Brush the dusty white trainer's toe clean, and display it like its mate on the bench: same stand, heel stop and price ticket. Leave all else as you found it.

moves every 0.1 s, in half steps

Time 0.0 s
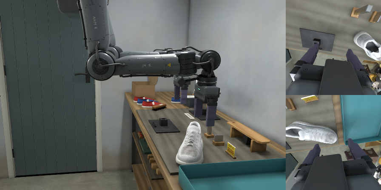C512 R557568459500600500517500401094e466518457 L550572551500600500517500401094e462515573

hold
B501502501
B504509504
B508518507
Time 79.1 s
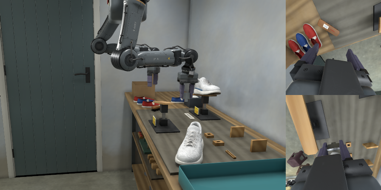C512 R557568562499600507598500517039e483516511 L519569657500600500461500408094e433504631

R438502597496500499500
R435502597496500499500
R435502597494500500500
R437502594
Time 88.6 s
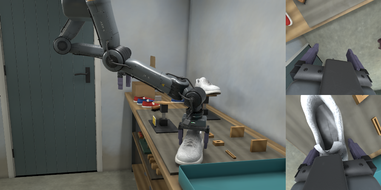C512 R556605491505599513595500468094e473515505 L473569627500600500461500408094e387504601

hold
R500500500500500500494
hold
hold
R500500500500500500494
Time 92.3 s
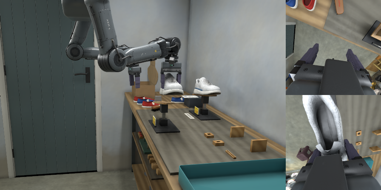C512 R536555557500600495600500510070e470516498 L489569640507600503539500408094e403513604

R477524610496488499500
R478540590497490500500
R483550568499492499500
R491538540
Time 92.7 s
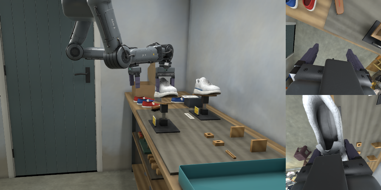C512 R532564575501600492599500517070e474514508 L489569640507600503539500408094e403513604

R498518520500498500500
R502506507
hold
R500500500
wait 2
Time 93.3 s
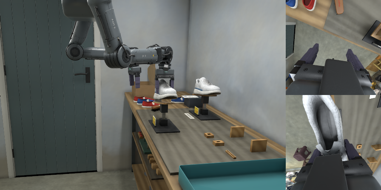C512 R532566577501600492599500517070e474514510 L489569640507600502539500408094e403513604

hold
L501500501
R503498500
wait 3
R499504501
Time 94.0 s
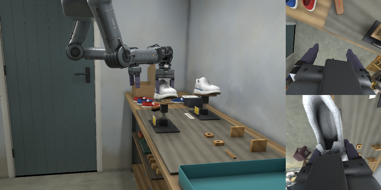C512 R532566577501600492599500517070e475514510 L489569640507600502539500408094e403513604

R500510503
R500514503
R500514500
R500512500
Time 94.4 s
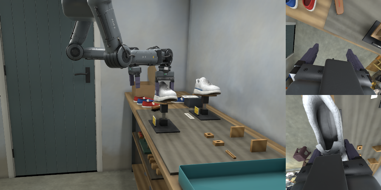C512 R532570577501600492599500517070e474514511 L489569640507600502539500408094e403513604

R500510500
hold
hold
R500498500
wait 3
R500500500500500500524
hold
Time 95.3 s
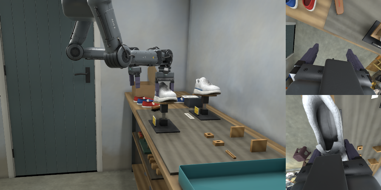C512 R532570577501600492599500517070e474514511 L489569640507600502539500408094e403513604

hold
hold
hold
hold
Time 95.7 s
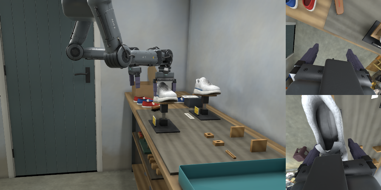C512 R532570577501600492599500517094e474514511 L489569640507600502539500408094e403513604

R500496500
R500488500
R501474501
R501454501
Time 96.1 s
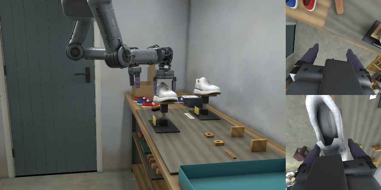C512 R532566577501600492599500517094e475513511 L489569640507600502539500408094e403513604

R501442493
R504446474
R508462449
R512480420
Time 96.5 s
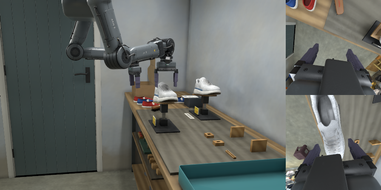C512 R533555569501600493599500517094e475514506 L489569640507600502539500408094e403513604

R512494403
R504502396
R491504396 L500500500
R477506396
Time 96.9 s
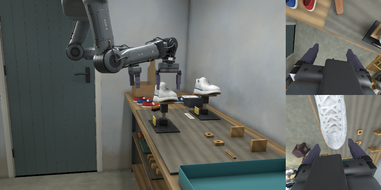C512 R533556546501600493599500517094e466517493 L489569640507600502539500408094e403513604

R467508398
R460510400e434500436
R459510402e433494440
R462508407
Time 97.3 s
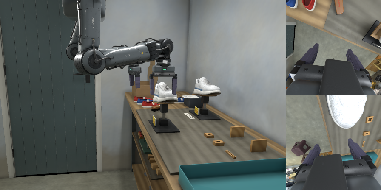C512 R524558523501600493598500517094e451517480 L489569640507600502539500408094e403513604

R469508421
R479506446
R487502470
R495500488
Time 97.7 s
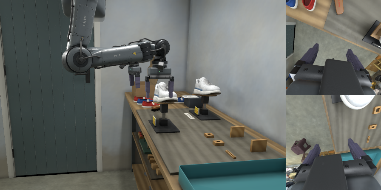C512 R520558513501600493599500517094e440516475 L489569640507600502539500408094e403513604

hold
R500500500
hold
hold
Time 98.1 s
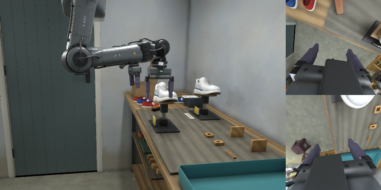C512 R520558513501600492599500517094e440516474 L489569640507600502539500408094e403513604

hold
hold
hold
hold
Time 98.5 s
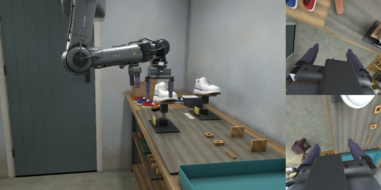C512 R520558513501600492599500517094e440516474 L489569640507600502539500408094e403513604

done
